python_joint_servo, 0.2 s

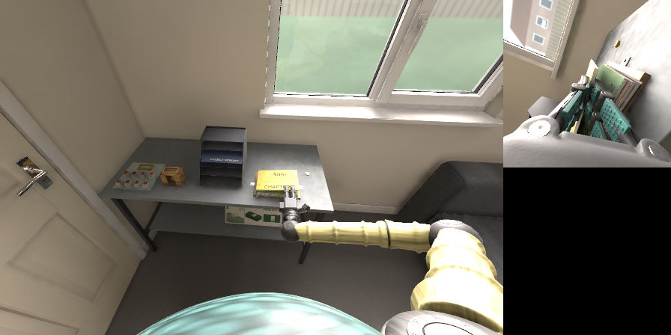R joints 42 57 94 114 138 -82 15, 719 -323 68, 95 -30 -3, -6 -10 -99, 6. Torso joints 694. Base. Head -11 43. Camera 132 -17 808, 72 -14 -68, -19 -98 0
arm.servo_j([0.737, 0.993, 1.636, 1.993, 2.413, -1.427, 0.256])
arm.gripper.move(0.006)
torso.move(0.694)
base.move(0.000, 0.000, 0.000)
head.move(-0.194, 0.750)

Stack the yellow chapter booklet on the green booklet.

arm.servo_j([0.732, 0.988, 1.631, 1.980, 2.402, -1.424, 0.268])
arm.gripper.move(0.000)
